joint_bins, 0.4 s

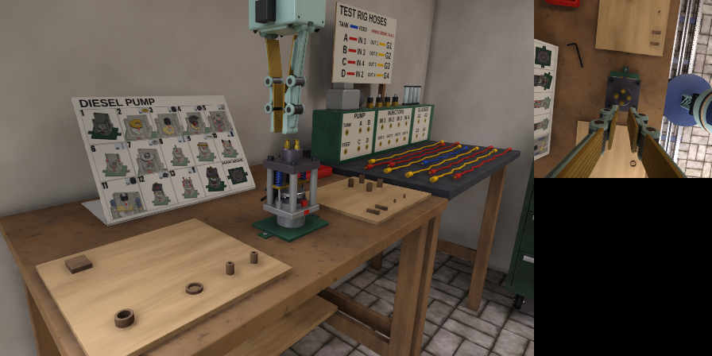R joints 4 15 120 0 44 86, 603 -35 220, 0 0 -100, -100 -1 0, 19. Torso joints 50. Camera 141 435 283, 71 -65 -26, -68 -74 1

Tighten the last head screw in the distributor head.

127 142 122 128 120 197 28 128
